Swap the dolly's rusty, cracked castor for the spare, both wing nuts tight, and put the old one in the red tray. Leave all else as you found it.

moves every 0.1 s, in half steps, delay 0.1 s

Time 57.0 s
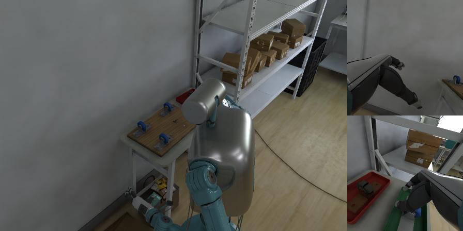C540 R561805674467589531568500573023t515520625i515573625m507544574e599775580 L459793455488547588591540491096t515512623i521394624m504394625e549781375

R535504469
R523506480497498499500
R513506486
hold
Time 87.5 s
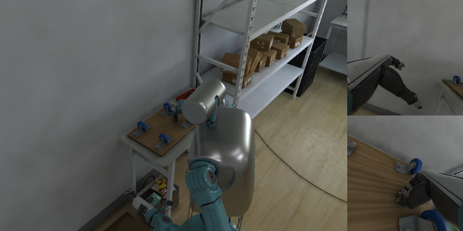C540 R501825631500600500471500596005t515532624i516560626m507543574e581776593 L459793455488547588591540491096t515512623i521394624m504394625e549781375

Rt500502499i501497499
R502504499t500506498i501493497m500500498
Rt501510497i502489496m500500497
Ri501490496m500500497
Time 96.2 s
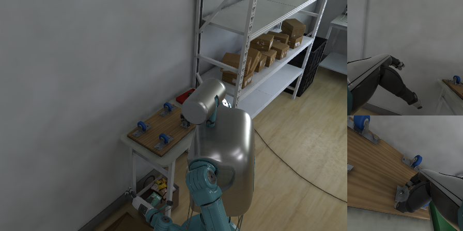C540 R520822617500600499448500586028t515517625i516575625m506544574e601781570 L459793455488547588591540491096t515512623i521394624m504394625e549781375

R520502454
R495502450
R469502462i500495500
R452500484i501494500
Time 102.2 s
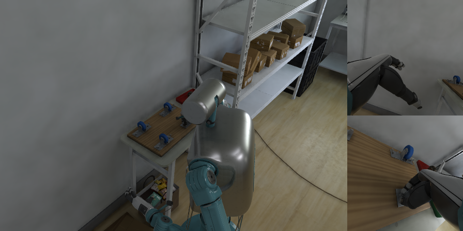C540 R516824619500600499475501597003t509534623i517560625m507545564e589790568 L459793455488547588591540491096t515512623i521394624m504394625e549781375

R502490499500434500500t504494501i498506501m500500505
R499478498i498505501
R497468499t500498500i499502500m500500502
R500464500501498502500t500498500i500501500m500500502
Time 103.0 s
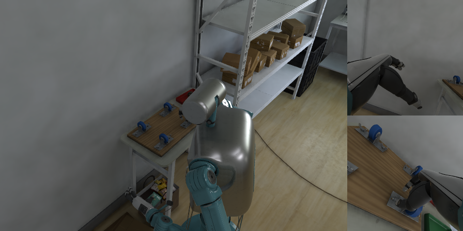C540 R517813620501600504429498571021t515522624i516572626m506543573e602774578 L459793455488547588591540491096t515512623i521394624m504394625e549781375

R497420499534432499500
R498430501533432502500e533454497
R499446503528442505500e523480484
R500460504523456508500e513502479
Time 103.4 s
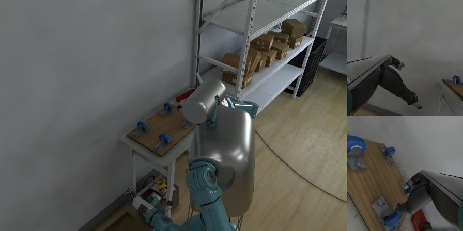C540 R516797620495597525406487530037t515511624i515583626m506543574e609762580 L459793455488547588591540491096t515512623i521394624m504394625e549781375

R500474504516472507500e506508483
R499484503509482504500e500512488
hold
hold
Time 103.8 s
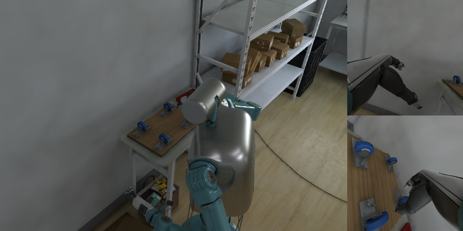C540 R516791621484592535402481505037t515511624i515583626m506543574e611763576 L459793455488547588591540491096t515512623i521394624m504394625e549781375

R500500500500500500500
R500500500
hold
hold
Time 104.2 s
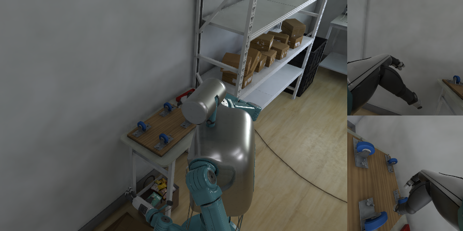C540 R516791621483592535402481504037t515511624i515583626m506543574e611763576 L459793455488547588591540491096t515512623i521394624m504394625e549781375

hold
hold
hold
hold
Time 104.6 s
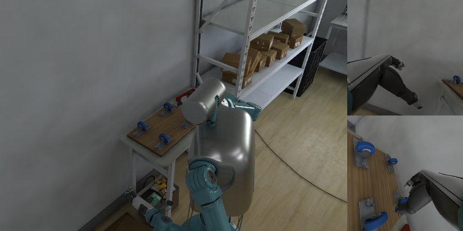C540 R516791621483592535402481504037t515511624i515583626m506543574e611763576 L459793455488547588591540491096t515512623i521394624m504394625e549781375

done
